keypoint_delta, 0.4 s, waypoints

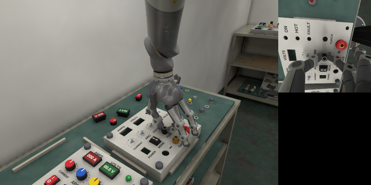R 70 417 522, 5 100 -3, 77 -6 -64, 13, tips 0 -20 175, 30 93 176, 0 17 177, -30 93 177. Base. Camera 501, -2 48 88, 100 5 0

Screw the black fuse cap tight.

R498500498511499493489501506t500518493i500501499m500471486r500500500 B500500500
